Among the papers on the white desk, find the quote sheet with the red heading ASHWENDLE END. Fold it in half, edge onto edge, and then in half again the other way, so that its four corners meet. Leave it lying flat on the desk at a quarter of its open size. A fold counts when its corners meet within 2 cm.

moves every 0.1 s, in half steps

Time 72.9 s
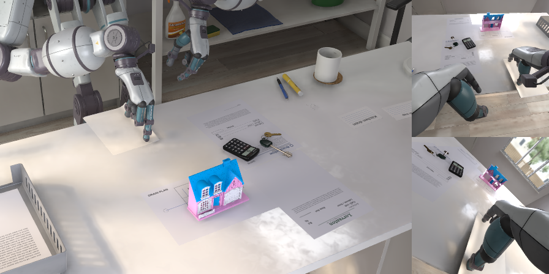C536 R464769634489599493549499413076t523492652i522622654m508555593e352754690 L491749684445584498442463573024t521473653i522411655m509446592e573715795

hold
R498510502t499509502i500490502
R500498502t499510501i499492500
R504484503t499513501i499498500
R506472503t500511500i500505499
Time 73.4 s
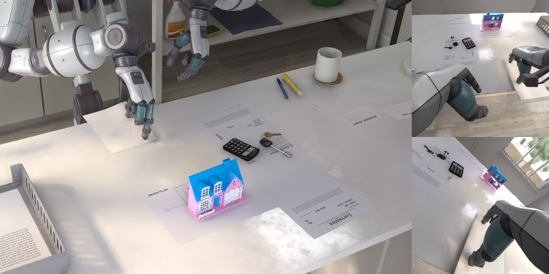C536 R464768635488599494549500413063t521501654i521615655m508555593e353754689 L491749683445584498442463573024t521473653i522411655m509446592e573715795

R506468503t500510500
R504478503t500504501i500492501m500500499
Rt501516500i501476501m500500496
Rt500499500i500499500m500499500
Rt500499499i500505499m500500501
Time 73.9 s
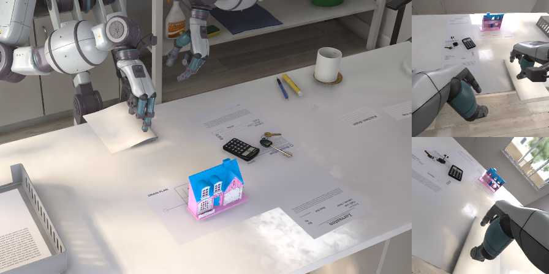C536 R465763635488599494549501413043t522516654i522605656m508554591e356753688 L491749683445584498442463573024t521473653i522411655m509446592e573715795

Rt499496499i499508498
Ri500496499
Rt500501500i500491500
Rt500507500
Rt501519498i501483500m500500497
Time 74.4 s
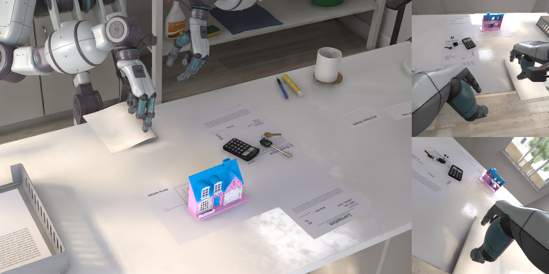C536 R465763635488599494549501413047t521513653i521607655m508554593e356753688 L491749683445584498442463573024t521473653i522411655m509446592e573715795

R498500500502492500500t501518499
R493500497507472497500t500502500i500497500m500500498
R489498496511458496500t500481501i500514500m500500502
R487498495513454496500t499474501i499519500m500500503
R489498494515452495500 L496500499
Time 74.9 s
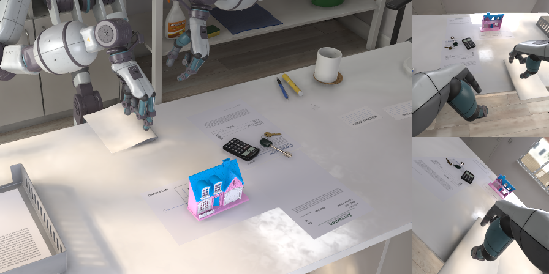C536 R463763635490599498570506428049t522512653i522608655m508554592e348749685 L491749683445584498442463573024t521473653i522411655m509446592e573715795

R489498494515452495500 L487500493
R489498494513452494500 L468500486500498500500
R489498494513452494500 L441502476500496500500
R489498492515452495500 L424502469500494500500e463532426
R489500494515452495500 L419500466500494500500e459530419
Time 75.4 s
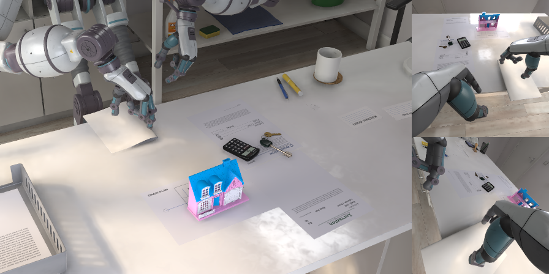C536 R461763633492599506594510466062t521502653i521614655m508554593e341742679 L479749679445583497440463571024t521473653i522411655m509446592e568721784

R489498494515454495500 L421500466500494500500e454530420
R489498494515454495500 L421500468500494500500e448530421
R491498494513452494500 L436498473
R491500494513452496500 L466500485500498500500
R491498494513452496500
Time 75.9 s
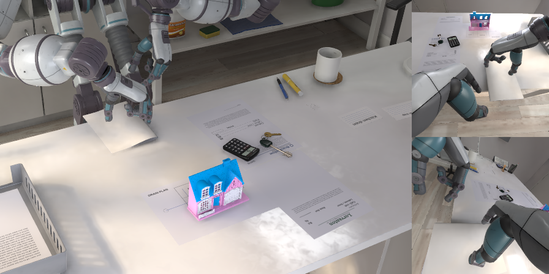C536 R458763632491599514599508511062t521502653i521614655m508554593e344737673 L462749671445583495437463568024t521473653i522411655m509446592e557727767

R493498495515454497500
R493498495515454497500
R491500494513452496500
R493500495511462498500 L500500500
R496500497506480501500
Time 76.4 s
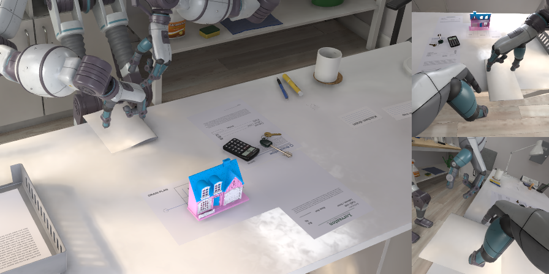C536 R455763631487597521586501551062t521502653i521614655m508554593e354733667 L462749671445583494437463568024t521473653i522411655m509446592e557727767

hold
hold
hold
hold
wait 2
L500498502
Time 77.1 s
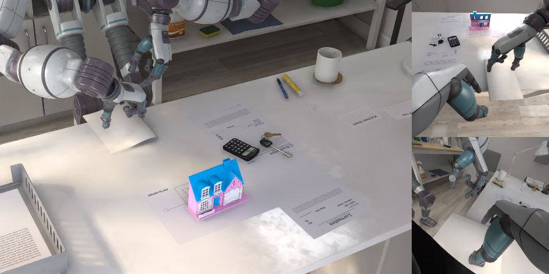C536 R455763631485597522585501553062t521502653i521614655m508554593e355732666 L462749671445583494437463568024t521473653i522411655m509446592e557727768

hold
hold
hold
Re491490494
Re479470482
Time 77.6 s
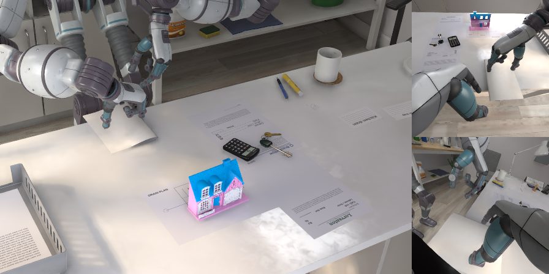C536 R455763631485597522585501553062t521502653i521614655m508554593e355732666 L462749672445583494437463568024t521473653i522411655m509446592e557727768

R500498500e468454474
Re467446471
Re471444472
Re472444474
R500500500e476446475
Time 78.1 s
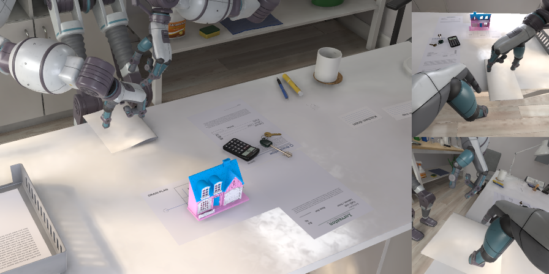C536 R455763631485597521585502553062t521502653i521614655m508555593e347718658 L462749672445583494437463568024t521473653i522411655m509446592e557727768

Re480446476
Re482446478
Re486446479
Re490446480
Re491446482
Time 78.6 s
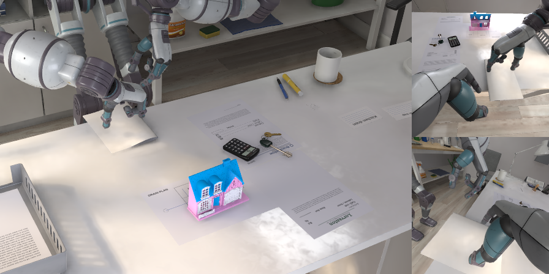C536 R455763631485597521585502553062t521502653i521614655m508555593e344703652 L462749671445583494437463568024t521473653i522411655m509446592e557727768

R500500500500502498500e494462487
hold
hold
R500498498500500500500
hold
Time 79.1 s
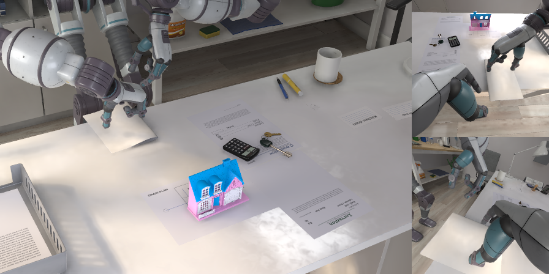C536 R455763631486597521585501553062t521502653i521614655m508555593e343698650 L462749671445583494437463568024t521473653i522411655m509446592e557727768

hold
R499508504 L490510500489500492500
R497520507 L473522501471500480500
R494526509 L459530502458502476500
R495524507 L455530503454502473500e474538509
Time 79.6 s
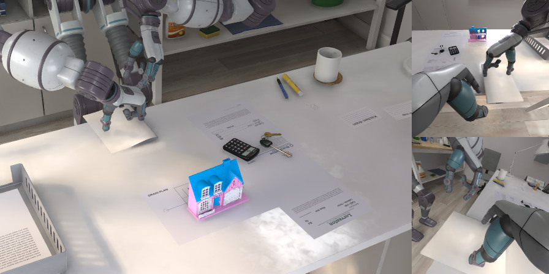C536 R454767633486597521585501553062t521502653i521614655m508555593e342700651 L457754671457587476434487574024t521473653i522411655m509445592e554731769

R497522504 L455532503454502473500e470538508
R500520502 L457534500454500473500e465542512
R500512500 L460538496454500475500e462544515
R500506500 L463542491454500475500e462544515
L466546487454500475500e461542513
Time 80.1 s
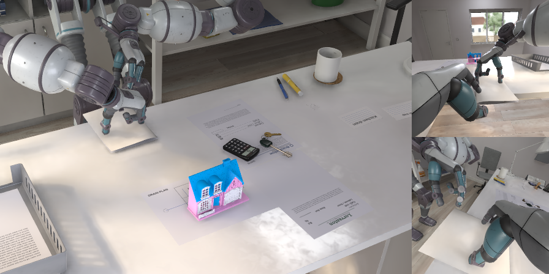C536 R454770633485597521585501553062t521502653i521614655m508555593e343701652 L448763668478578442437534570024t521473653i522411655m509446592e545742771

L468548486456500475500e461540511
Rt500501500 L476536489467502481500e470528506
L489518496483502491500
hold
hold
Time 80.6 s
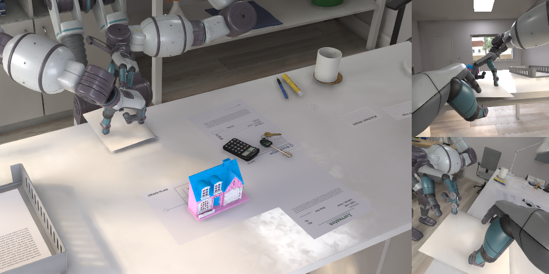C536 R454770633485597521585501553062t521502653i521614655m508554593e342701652 L444768666486568428443554562024t521473653i522411655m509446592e540748773

L505508493491500494500t500497500i500504500
L509514483480500488500t500494500i501507500
L510514480480500488500i501507500e496502497
L512510478485500491500t500495500i501507500e500496492
Ri500500499 L515506474491500496500t500496500i501507500e504494491
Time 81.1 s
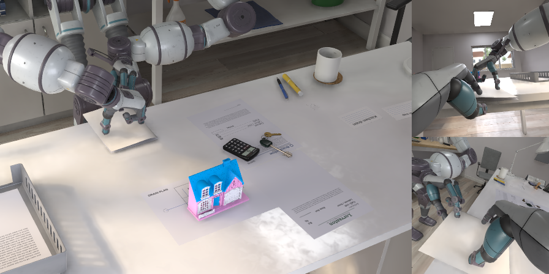C536 R454770633485597521585501553062t522502653i521614655m508555593e342701652 L447770661491558419448566554014t521467653i523419655m509446592e539748772

L515504474t500496500i501507500e504494491
Rt500502500 L509502483498500500500t500496500i501507500
Lt500496500i501507500
Ri500500501 L500500500t500495500i501507500
Rt499502500 Lt500495500i501507500
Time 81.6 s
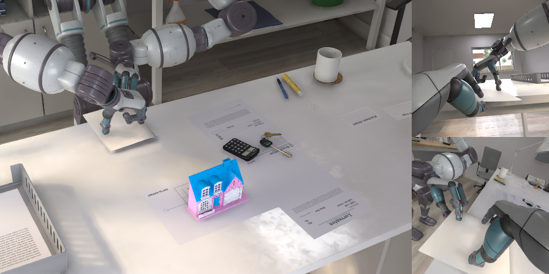C536 R454770633485597521585502553062t522502653i521614654m508554593e342701652 L449770658491557418448567553003t521461653i525429656m509446592e540747771

Lt500495500i501507500
Lt500495500i501507499
Lt500495500i501507498
Lt500495500
Lt500494500
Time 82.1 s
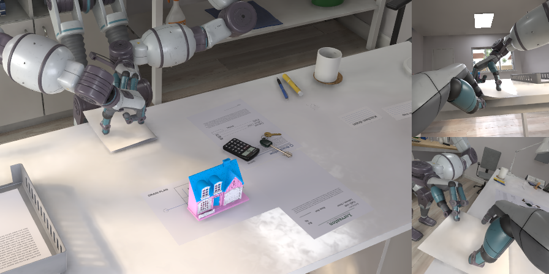C536 R454770633486597521585501553062t522502653i521614655m508555593e342701652 L449770658491557418448567553000t521455654i525436655m509446592e540747771

Rt499502501 Lt500493499
Lt500494499i499499500
Lt500493498i500504499
R500506502502500500500t499500500i500501500 Lt501489496i501509497m500500497
Rt500504500i500497500m500500499 Lt502486495i503514495m500501496
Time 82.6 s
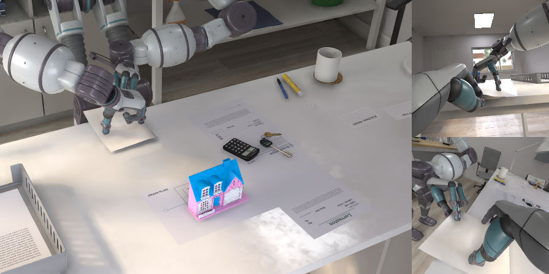C536 R454770633485597521585502552062t521502654i521614655m508554593e343701652 L449770658491557418448567553000t521453654i525435655m509445591e540747771

Rt500508501i500492501m500500496
Rt501514501i501486501 L503490496502500500500m500500496
Ri501488501m500500496 L506474491504500503500m500500496
Rt500505500i501496500m500500496 L509462485506500503500m500500496e511484486
Rt499499499i500503499m500500496 L509462483507500503500m500500496e511480484
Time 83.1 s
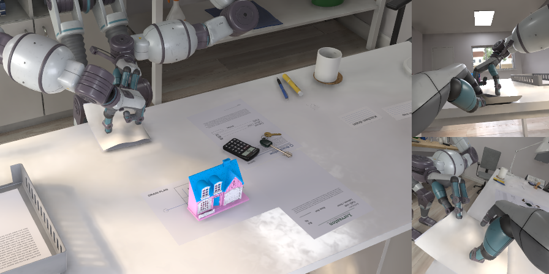C536 R454769633485597521585501552049t522510654i522605656m508555587e343701652 L450764656490559420447565555000t522453654i526435655m509446585e541745770

Rt499498499m500500496 L510464482509500504500m500500496e511480484
Rt499499499i499502499m500500498 L512466480509500506500m500500496e511482484
Rm500500501 L515468476511500506500e512482482
Rm500500504 L516470472513500507500m500499498e512478480
Rt499501500i500499500m500500505 L516474470509500506500m500499498e510478482
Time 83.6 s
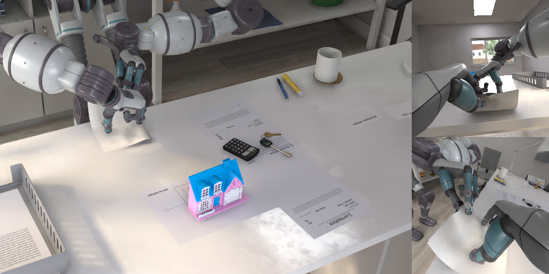C536 R454770633485597521585501552051t522509653i521607654m508555587e343701652 L453756650487566426444556561000t522453654i526435655m509445580e544740765

Ri500498500m500500504 L518478471m500498498e509482483
Rm500500503 L520480469e509484485
L518482469e507484487
L513488476
Rm500500501
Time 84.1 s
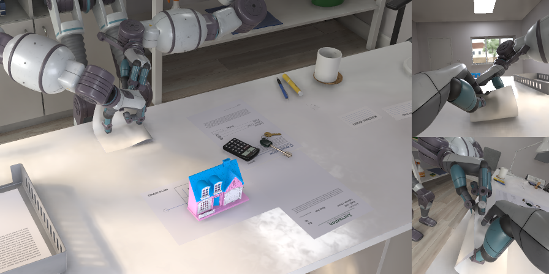C536 R454770633485597522585501552051t522509653i521607654m508554591e343701652 L457752644486567427443555561000t522453654i526435655m509444578e546736762

hold
hold
R501492494
R499476482t500509500i501491500m500500499
R480466457498500498500t501520499i502481499m500500497
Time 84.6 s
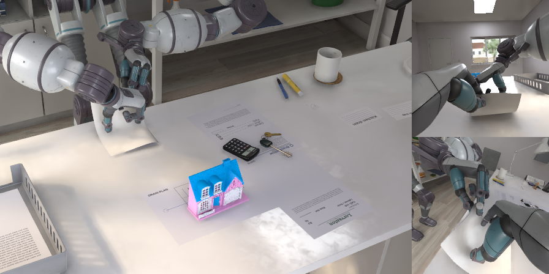C536 R454766630485597522585501553044t522513653i522602654m508555591e343701651 L457752644486566427443555561000t522453654i526435655m509444578e546736762

R457464437496500497500t502532496i503469496m500500496e480474496
R439466425496500497500t502534493i504468494m500500496e476470497
R438472421496500497500t499493501i499505501m500500504e480474498
R450478423496500497500t499485503i498513503 L500500498504500501500
R465490428t498485504i497512504 L503500496509500504500
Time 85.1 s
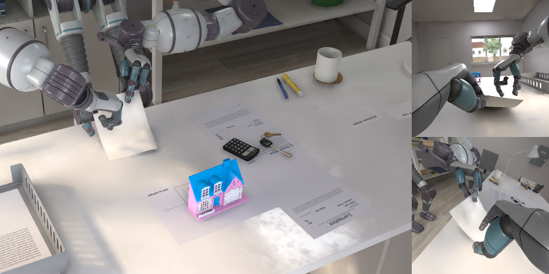C536 R440759610488598519585500552024t522527653i523588654m508554592e339694650 L457752644486568428443554562000t522453654i526435655m509444578e547736762

R488498435500500502500t499501501i499498501 L505498493520500512500e505484487
R505506442503500505500t500508500i501492501 L506498491531500520500e508476481
R515512446503500505500t500509500i501495500 L506494489539500522500e509472475
R516516450504500503500t500504499 L506496491539500522500e507472473
R512510470502500502500t501516496i502486496m500500498 L503496494526500515500
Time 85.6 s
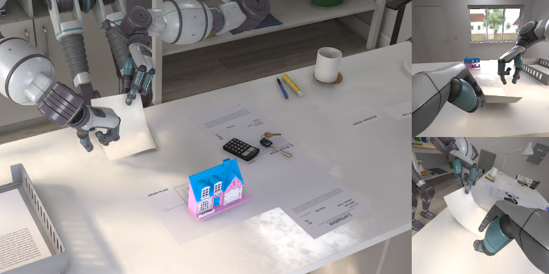C536 R441761595486596522585500552013t522535653i523582655m508554593e352694647 L458751642473582449436524573000t522452653i526435655m509444578e548730757

Rt499500500i500498500m500500501
Rt500501500i500498500m500500501
R500498502500500500500t501506498i501493498m500500498
Rt500498501i499503501m500500501
R502502498i499504501m500500501
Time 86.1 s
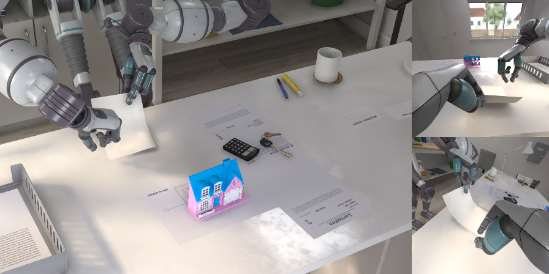C536 R441761595486596522585500552003t522541652i524575654m509554592e355694646 L458751642472582451436522573000t522452653i526435655m509444578e549729756

R518506503500504500500m500500502
R537510509500508500500
R550514514498510500500
R550514514498510500500
R537518511
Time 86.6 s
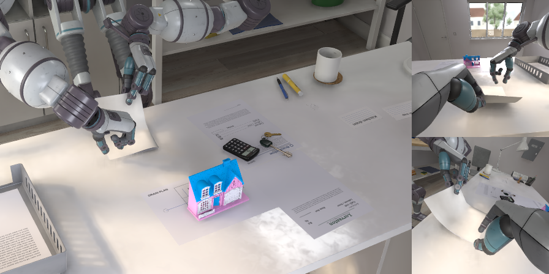C536 R452764598487597523589501546010t521536653i523580655m509554593e358697646 L458751642472582451436522573000t522452653i526435655m509444578e548729756

R521522508500504500500
R509524506
R501520504
R500518502
R500516500e500498500
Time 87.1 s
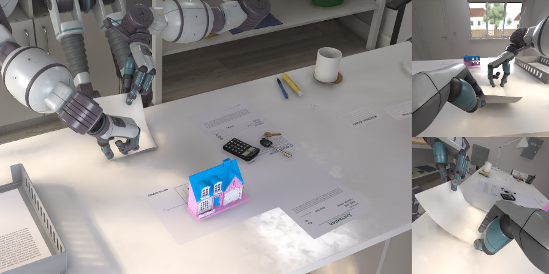C536 R454769599488597523589501545010t522536653i523580655m509554593e360700647 L458751642472582451436522573000t522452653i526435655m509444578e549729756

R500510500e498496500
R498510500
R498510500500500500500
hold
Rt498499500 L500500498502500500500
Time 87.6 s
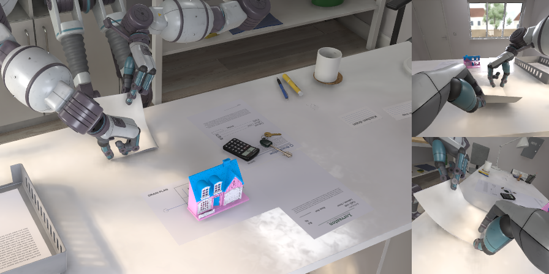C536 R454770599487597522590502545010t523537653i523580655m509554593e360699647 L458751642472582451436522573000t522452653i526435655m509444578e549729756

L504500491513504507500
L510500482528508516500
L513500474535510519500e515460474
Rt498498500i500501500 L514498472537510519500e514456470
Rt497498500 L514498472537508519500e506460469
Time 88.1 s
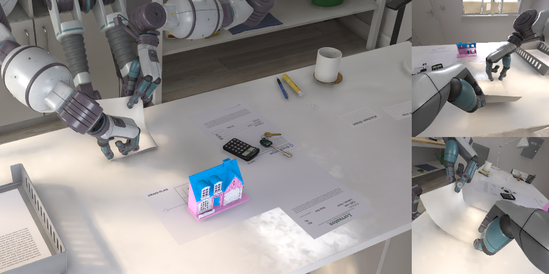C536 R454770599487597522590502545010t522537653i523580655m509554593e360699647 L460752638457587476440493580000t522452653i526434655m509444578e551723751

L513500474539504520500e496468467
Rt497498501 L514502472539500520500e491474462
L514504470539500520500e485476460
Rt497498501 L514504470539500520500
L517502467537500517500i501514495
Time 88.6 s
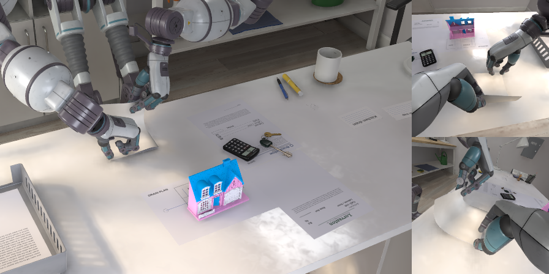C536 R454769599487597522590502544010t522537653i523580655m509554593e360699647 L463752632441580507446454570000t522452653i526434655m509444578e548716741

L517510465535500517500
L521512457532500514500
Rt497497500 L523516456528500514500
L521516455524500511500
Rt496497500 L518522461521500508500
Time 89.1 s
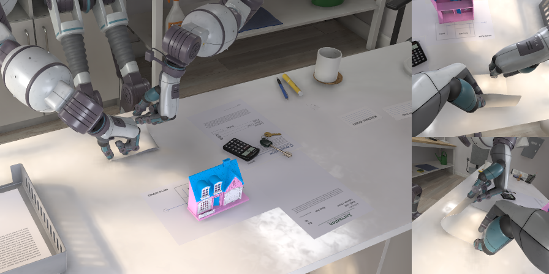C536 R454770599487597522590502544010t522536653i523580655m509554593e360699647 L468755622431567527454430555000t521452653i525434655m509444578e538712730

L517522463515500507500
L513516474
hold
L500502498
Rt496497501
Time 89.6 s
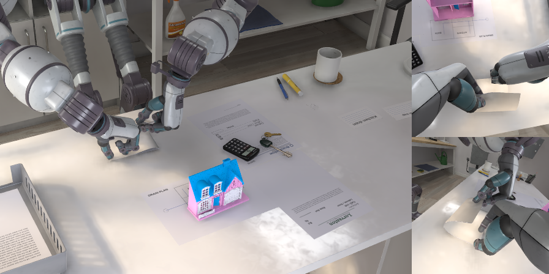C536 R453769599487597522590502544010t522537653i523580655m509554593e360699647 L470757618429564530456427551000t521452653i525434655m509444578e534711725

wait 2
L500502498
Rt496496500
L501502496
Le503494496
L500502498
hold
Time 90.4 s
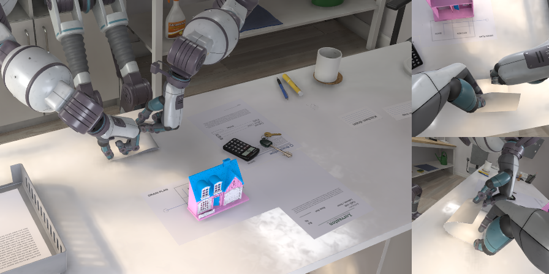C536 R454769599487597522590502544011t522536653i523580655m509554593e360699647 L470757618430564530455427552000t521452653i525434655m509444578e534710725

hold
L504512489
Rt495496501 L506520479498498498500
L507524475496498497500
L508522477494498497500
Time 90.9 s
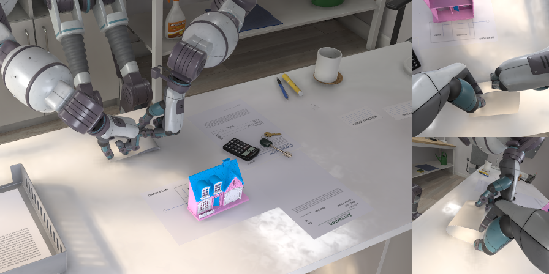C536 R454769599487597522590502544011t521536653i523580655m509554593e360699647 L471760615430565529454428552000t521452653i525434655m509444578e532711723

L508524481489498494500
L507524485483500491500
R498510500 L504522491483500491500
L503518494487498493500
L500516498
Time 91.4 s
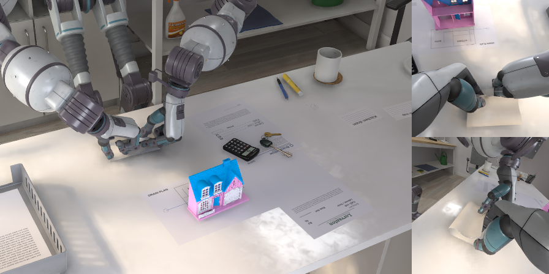C536 R454769599487597522590502544011t521536654i523580655m509554593e360699647 L473766611434573520450438560000t521452653i525434655m509444578e533713726

L500516498496500499500
Rt496496500 L500512498
L500506500
hold
hold
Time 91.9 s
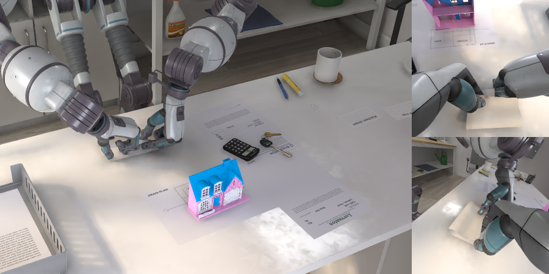C536 R454769599487597522590502544011t521536653i523580655m509554593e360699647 L473768611435573519449439561000t521453653i525435655m509444578e533714726

R500492490t496494500i500502500
R499472482500502498500t496489500i499506500 L500508498
R499452485494502497500t501490500i499509500
R492446500487502493500t503492500i498511500
R488454522480500490500t504493500i499511500 L498504502i502512496
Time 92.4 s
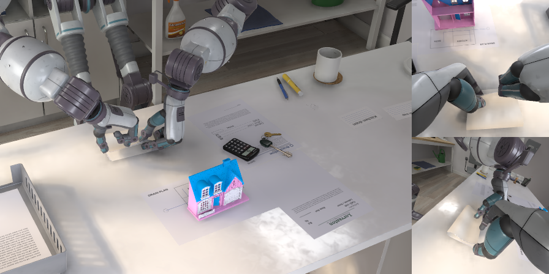C536 R453760597491598516590501543028t520524653i522590655m509554593e355696646 L473768611435573519449439561000t521453653i525436655m509444578e533714726

R484470542474500487500t502493500i499509500
R490486561470500486500e395490529
R497496571469500484500e400490532 Lt502484495i502512495
R508506577469500484500
R513516578470500484500
